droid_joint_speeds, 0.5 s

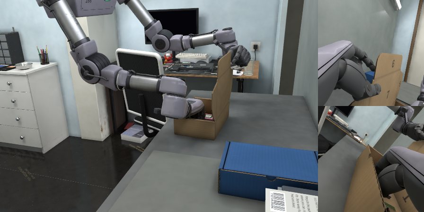R joints 17 -7 69 60 -82 -91, 470 -5 861, 4 49 -87, 7 87 49, 0, tips 15 42 124, 21 55 127, 5 50 125, -11 51 122, -29 52 109. L joints 27 12 72 95 -73 -34, 588 111 1061, -11 -89 -45, -76 37 -53, 17, tips 15 -25 124, 22 -69 126, 5 -44 74, -11 -40 66, -27 -38 60. Torso joints 667. Base. Camera 799 -972 1297, -41 84 -34, 90 42 -5

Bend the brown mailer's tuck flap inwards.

[0.00, 0.00, 0.00, 0.00, 0.00, 0.00, 1.00, 0.000, 0.000, 0.000, 0.000, 0.000, 0.000, 0.000, 0.000, 0.000, 0.000, 0.000, 0.000, 0.000, 0.000, 0.000, 0.00, -0.04, -0.01, -0.04, 0.01, -0.02, 0.82, 0.000, 0.000, 0.000, 0.000, 0.000, 0.000, 0.000, 0.000, 0.000, 0.000, 0.000, 0.000, 0.000, 0.000, 0.000, 0.000, 0.000, 0.000, 0.000]
